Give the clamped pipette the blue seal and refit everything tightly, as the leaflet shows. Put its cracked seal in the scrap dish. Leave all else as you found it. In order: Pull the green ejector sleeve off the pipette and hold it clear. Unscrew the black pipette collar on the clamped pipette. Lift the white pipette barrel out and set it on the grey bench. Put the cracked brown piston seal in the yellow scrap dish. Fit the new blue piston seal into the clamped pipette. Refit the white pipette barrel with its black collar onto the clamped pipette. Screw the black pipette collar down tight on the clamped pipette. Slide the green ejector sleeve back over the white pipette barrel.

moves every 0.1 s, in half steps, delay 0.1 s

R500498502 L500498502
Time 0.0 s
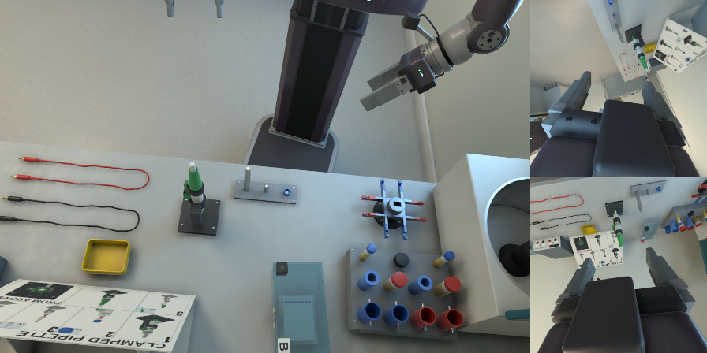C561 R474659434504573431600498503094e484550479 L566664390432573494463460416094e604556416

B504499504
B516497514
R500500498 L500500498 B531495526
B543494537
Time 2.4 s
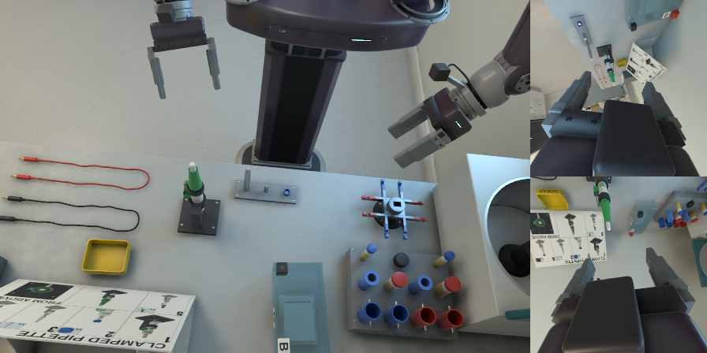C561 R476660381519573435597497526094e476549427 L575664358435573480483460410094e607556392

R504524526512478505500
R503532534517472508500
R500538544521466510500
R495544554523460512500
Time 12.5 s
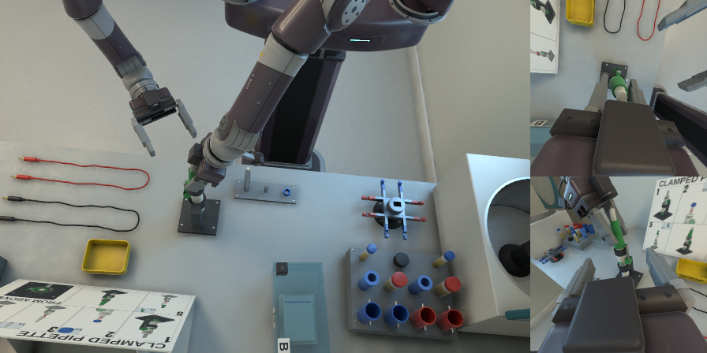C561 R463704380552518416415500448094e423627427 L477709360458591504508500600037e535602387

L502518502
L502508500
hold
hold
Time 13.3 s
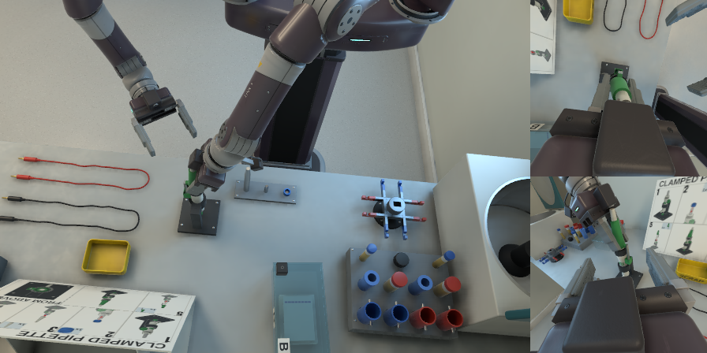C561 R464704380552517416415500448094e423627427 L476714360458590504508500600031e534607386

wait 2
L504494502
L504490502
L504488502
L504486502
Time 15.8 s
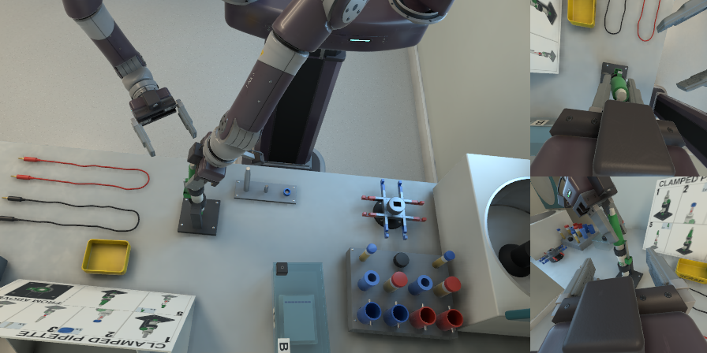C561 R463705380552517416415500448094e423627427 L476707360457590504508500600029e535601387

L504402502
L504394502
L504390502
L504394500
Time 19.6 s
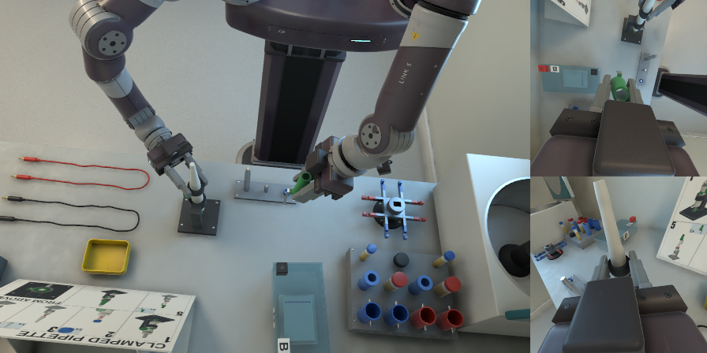C561 R478716357566517427426500433042e438638399 L531679341457590504508500600029e571571378

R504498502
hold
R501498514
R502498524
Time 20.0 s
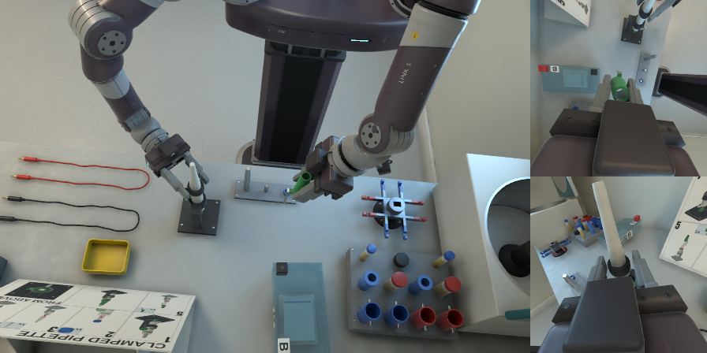C561 R478716357568518429428500431048e438637399 L531679341457590504508500600029e571571378

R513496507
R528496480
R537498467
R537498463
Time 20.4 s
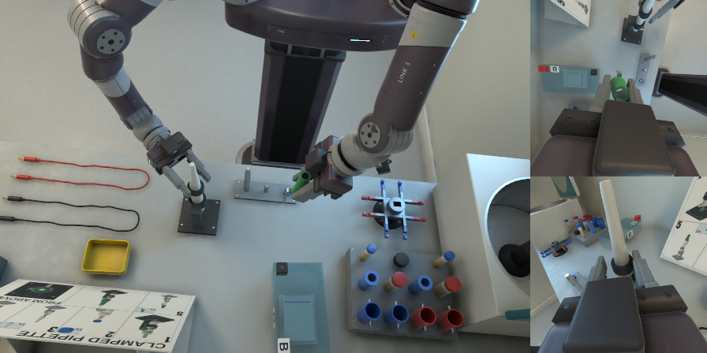C561 R479716358568518428427500431048e438637398 L530679341458590504508500600029e571571378

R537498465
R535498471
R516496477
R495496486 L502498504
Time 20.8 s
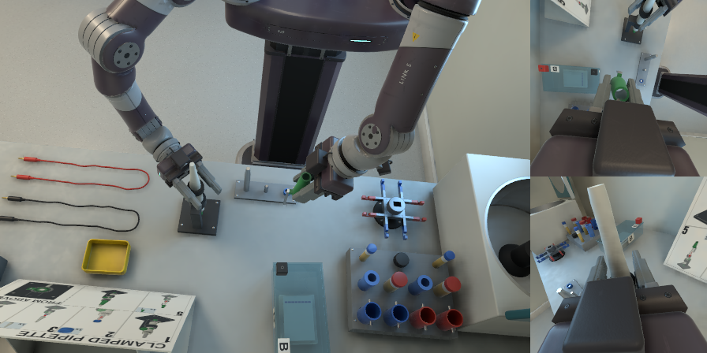C561 R486716350568518429428500431048e445637391 L531679341457590504508500600029e571571378

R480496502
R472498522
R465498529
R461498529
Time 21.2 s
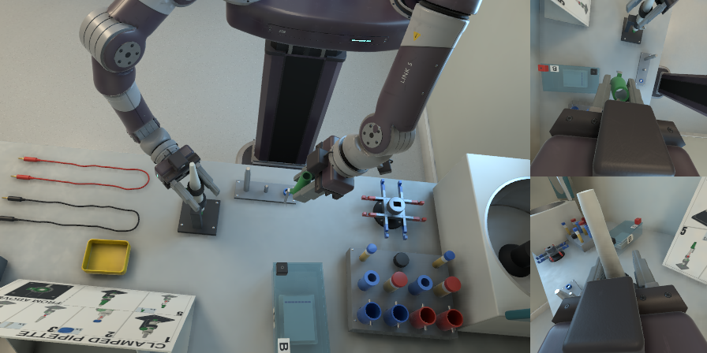C561 R484716351568518429428500431049e443637392 L531679341457590504508500600029e571571378

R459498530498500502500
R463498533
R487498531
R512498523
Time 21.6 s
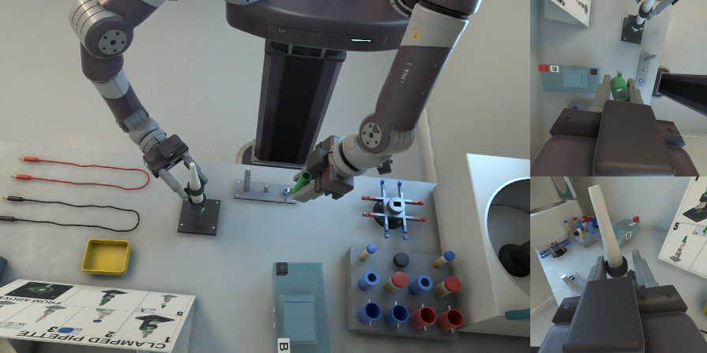C561 R476716358568517429428500431048e437637400 L531679341457590504508500600029e571571378

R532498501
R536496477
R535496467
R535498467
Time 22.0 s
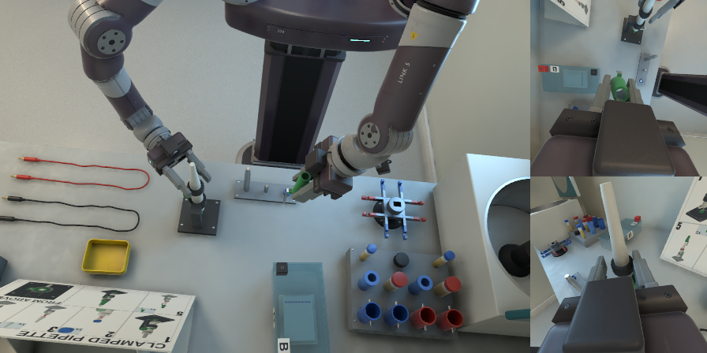C561 R480716357568517429428499431048e438637398 L530679341458590504508500600029e571571378

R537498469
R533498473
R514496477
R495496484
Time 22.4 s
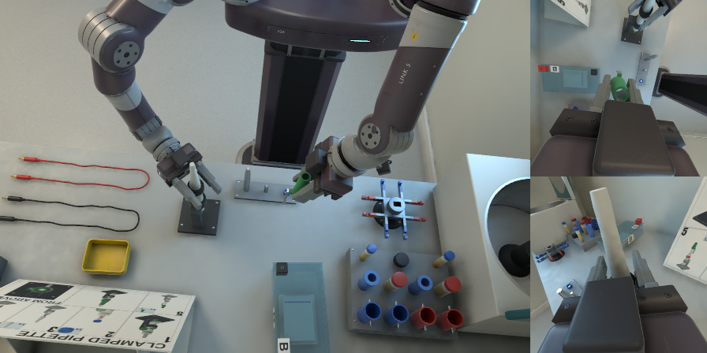C561 R486716350568518429428499431048e445637391 L531679341458590504508500600029e571571378

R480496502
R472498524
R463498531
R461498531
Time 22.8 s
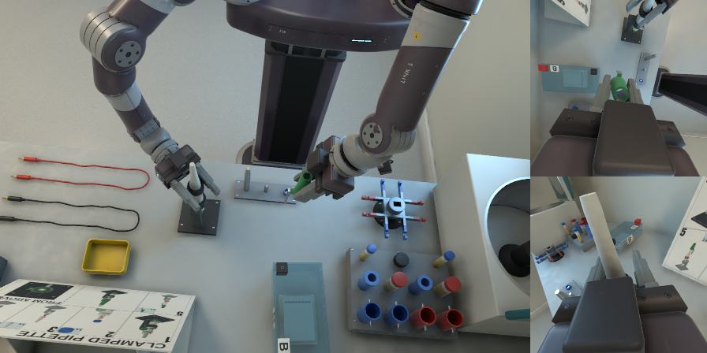C561 R484715351568517429428499431048e443637392 L531679341457590504508500600029e571571378

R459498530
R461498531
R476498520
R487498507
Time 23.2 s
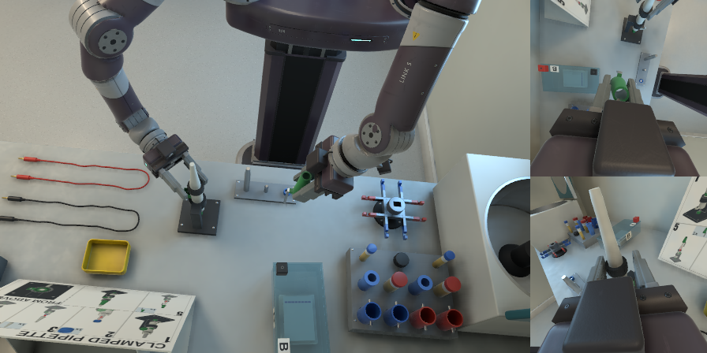C561 R476715357568517429428500431049e437637400 L531679341457590504508500600029e571571378

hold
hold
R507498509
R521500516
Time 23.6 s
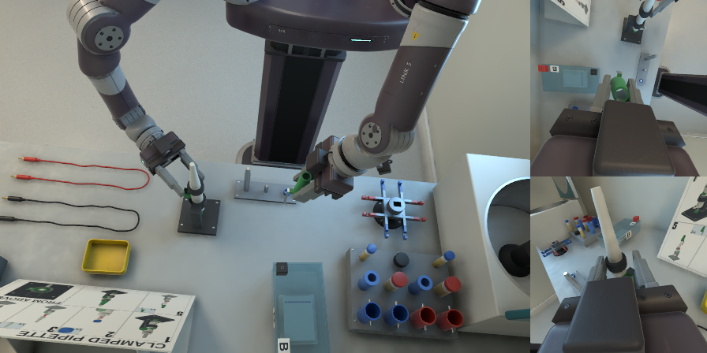C561 R475715358569517429428500430049e436637401 L531679341457590504508500600029e571571378

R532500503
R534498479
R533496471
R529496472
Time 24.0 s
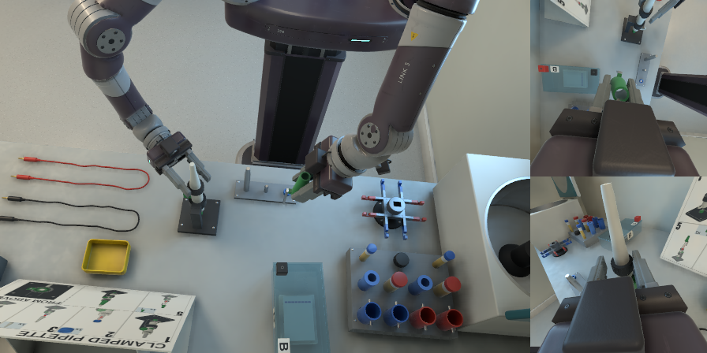C561 R480715358568517429428499431048e438637398 L530679341458590504508500600029e571571378

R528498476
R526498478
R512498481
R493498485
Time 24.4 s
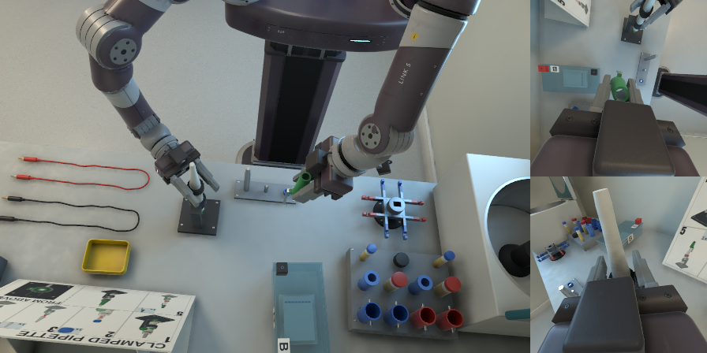C561 R485715352568518429428499431048e443637392 L531679341457590504508500600029e571571378

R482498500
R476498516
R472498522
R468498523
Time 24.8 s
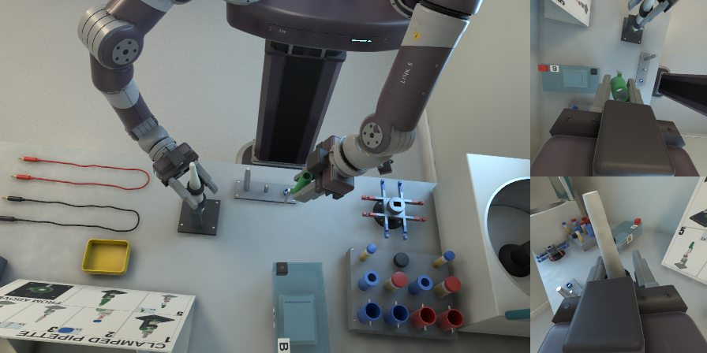C561 R483715352568517429428500431048e442637394 L531679341457590504508500600029e571571378

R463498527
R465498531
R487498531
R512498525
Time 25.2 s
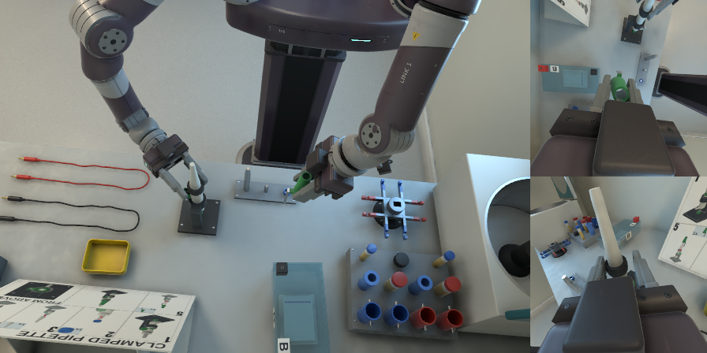C561 R476715357568517429428500431048e437637400 L531679341457590504508500600029e571571378

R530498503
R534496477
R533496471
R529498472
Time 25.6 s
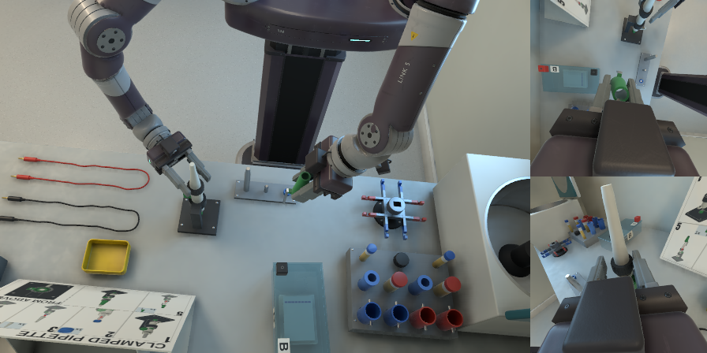C561 R480715358568517428427499431048e438637399 L530679341458590504508500600029e571571378

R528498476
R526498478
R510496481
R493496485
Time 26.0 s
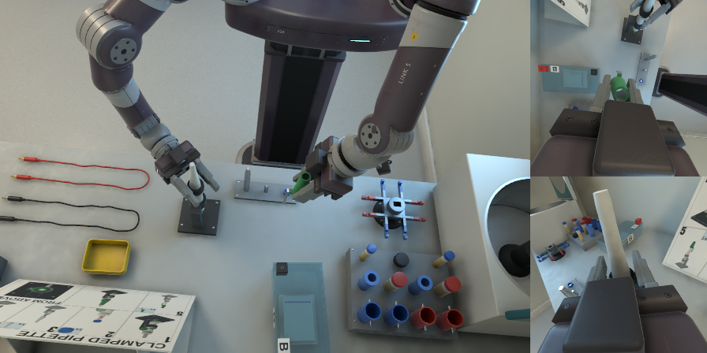C561 R485715352568518429428499431048e443637392 L531679341458590504508500600029e571571378

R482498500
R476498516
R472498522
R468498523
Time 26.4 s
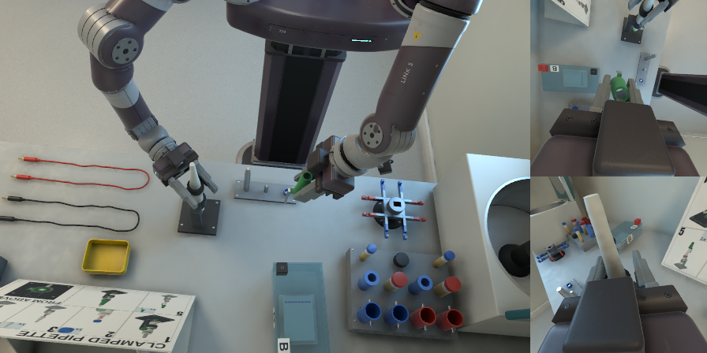C561 R483715352568517429428500431048e442637394 L531679341457590504508500600029e571571378

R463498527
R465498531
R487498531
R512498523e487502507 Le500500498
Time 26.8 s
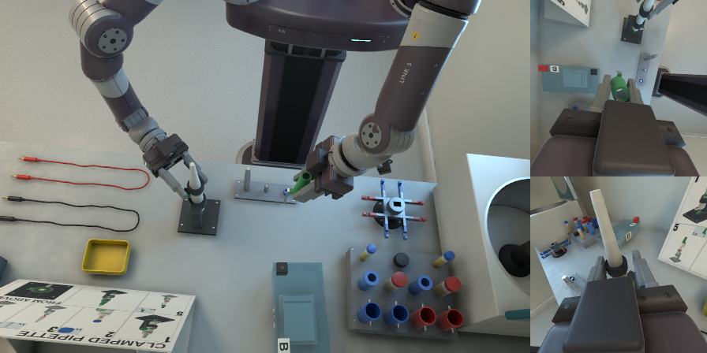C561 R476715357568517429428500431049e437637400 L531679341457590504508500600029e571571378

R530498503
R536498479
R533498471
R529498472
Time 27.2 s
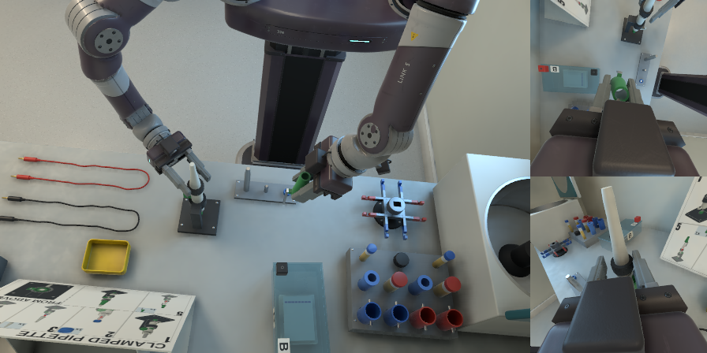C561 R480715358568518429428499431048e438636398 L530679341458590504508500600029e571571377

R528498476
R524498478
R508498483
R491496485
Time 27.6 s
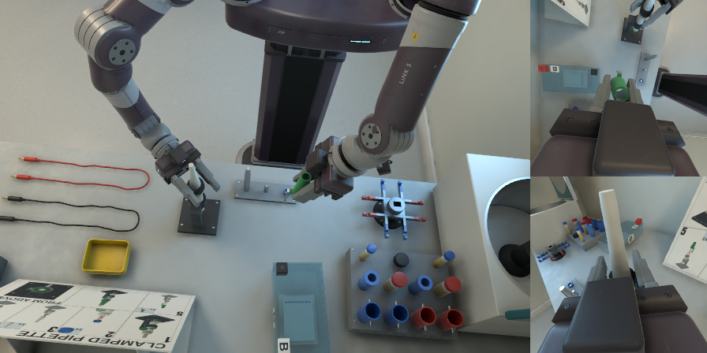C561 R485715352568518429428499431048e443636392 L531679341457590504508500600029e571571378

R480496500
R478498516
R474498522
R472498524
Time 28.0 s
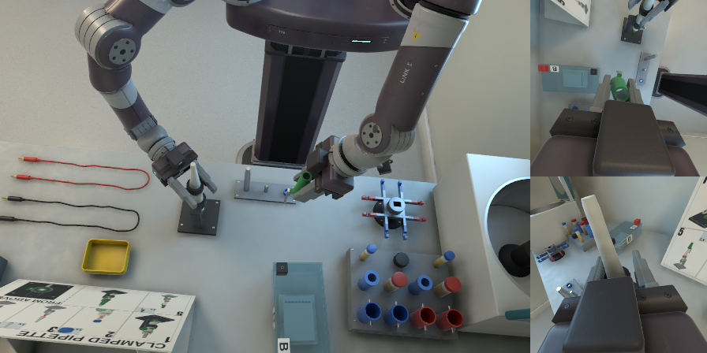C561 R482715352568517429428499431048e442636393 L531679341457590504508500600029e571571378

R467498527
R467498533
R489498533
R514498525
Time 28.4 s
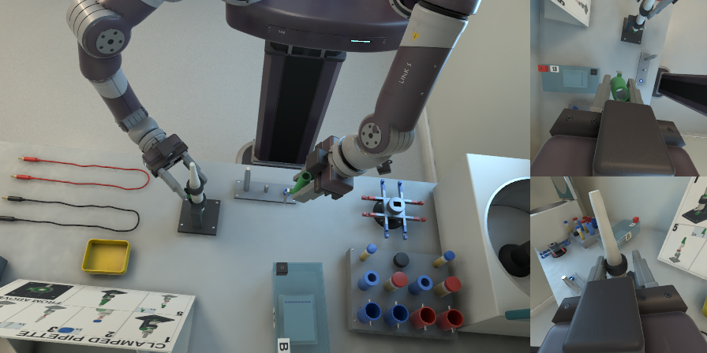C561 R476715357568517429428499431048e436636400 L531679341457590504508500600029e571571377

R532498501
R536496477
R533496471
R526498474
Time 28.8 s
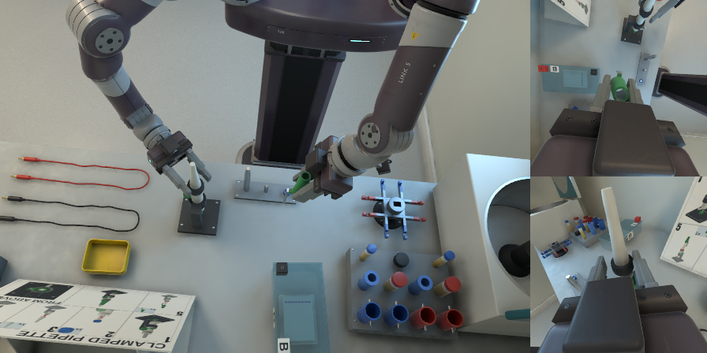C561 R480715358568518429428499431048e438636398 L531679341458590504508500600029e571571377

R524498478
R522498478
R508496481
R491496485
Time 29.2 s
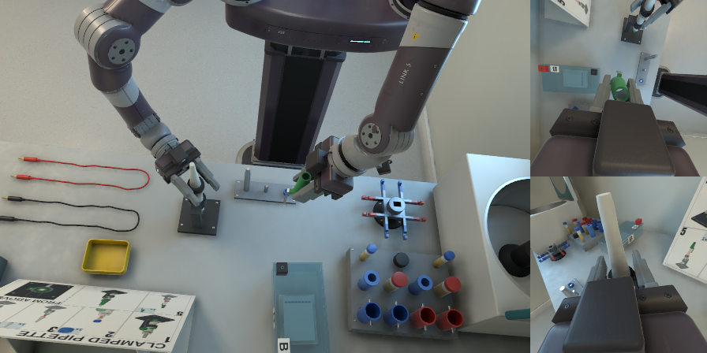C561 R485715352568517429428499431048e443636392 L531679341457590504508500600029e571571378

R482498500
R478498516
R470498521
R468498525
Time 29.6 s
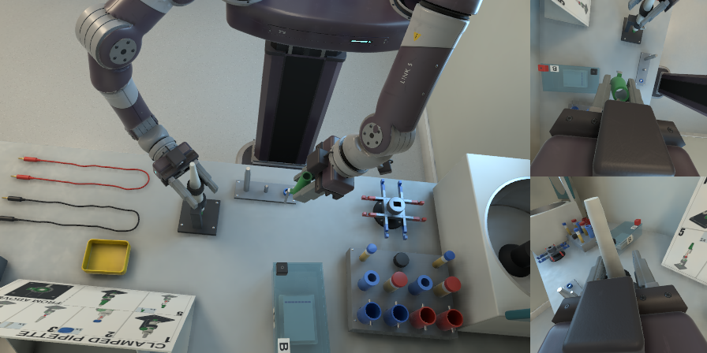C561 R483714352568517429428500431048e442636393 L531679341457590504508500600029e571571378

R467498535
R470498543
R485498531
R497496514
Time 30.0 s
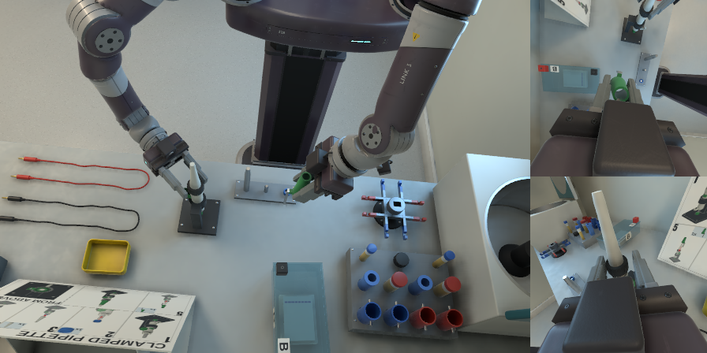C561 R476715358568517428427499431048e436636400 L531679341457590504508499600029e571571377

R504496502
hold
hold
hold
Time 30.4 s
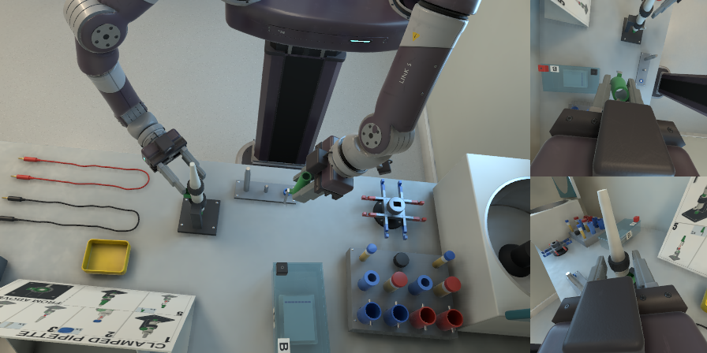C561 R476714360568518429428499431048e435636401 L531679341457590504508500600029e571571377

R500498504
hold
R502498502
hold
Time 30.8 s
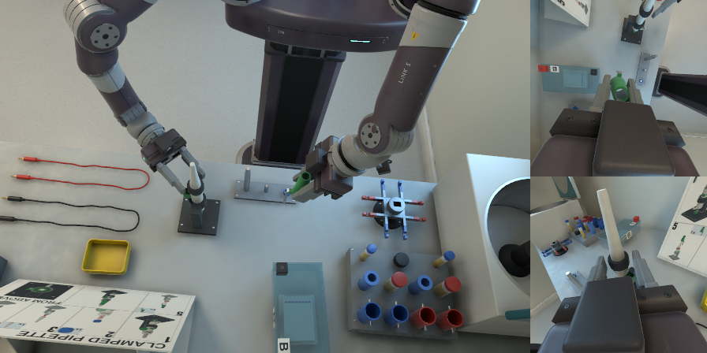C561 R475714360568517429428499431048e435636401 L531679341457590504508500600029e571571378

hold
hold
R509500507
R517500510
R527500494
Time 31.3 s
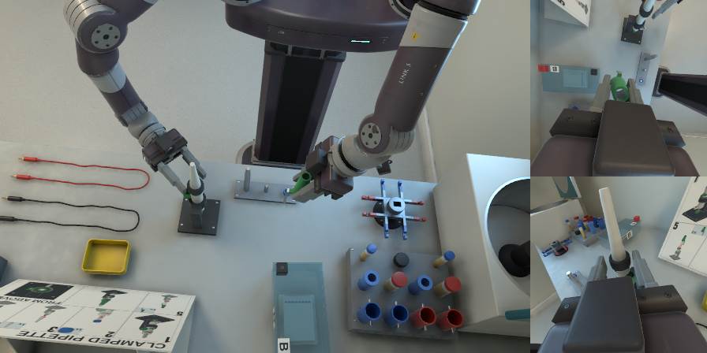C561 R476715360568517429428499431048e435636402 L531679341457590504508500600029e571571377

R534498477
R539498467
R539498467
R539498467
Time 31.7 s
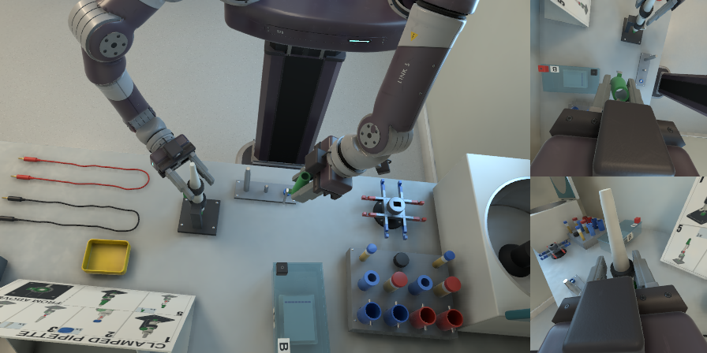C561 R481715355567517428427499432048e439636396 L530679341458590504508500600029e571571377

R539498469
R521498472
R496498480
R478496502
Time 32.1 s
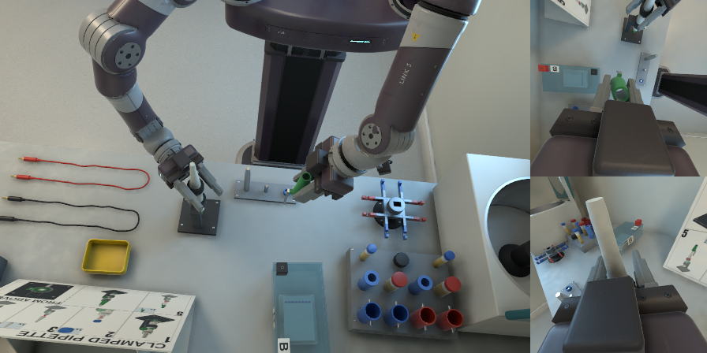C561 R486715349568518429428499431048e445636390 L531679341457590504508500600029e571571378

R468496521
R461496529
R459498532
R460498541
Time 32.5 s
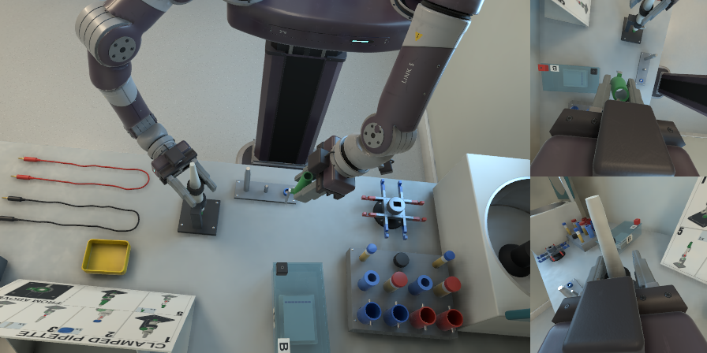C561 R481714353568517429427500431049e442636394 L531679341457590504508500600029e571571378

R466498547
R483498535
hold
hold
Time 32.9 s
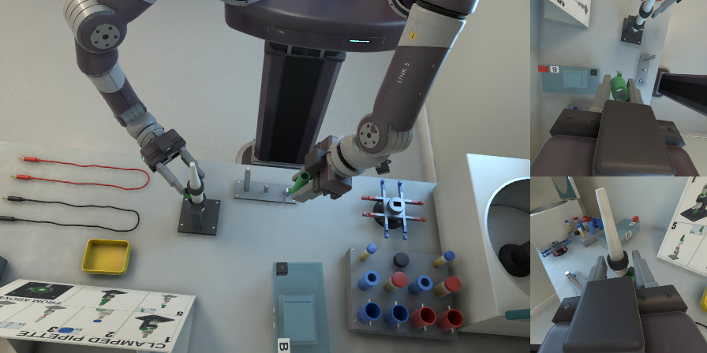C561 R475715360568517428427499431048e435636402 L530679341458590504508500600029e571571377

hold
hold
hold
R502492502506502505500
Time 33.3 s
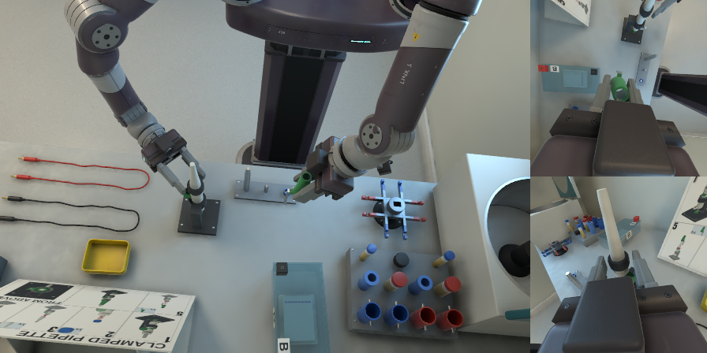C561 R476715360568518429428499431048e435636402 L531679341457590504508500600029e571571377

R506488499511504511500
R508482497518506518500
R508478497524506522500
R506476499528506525500
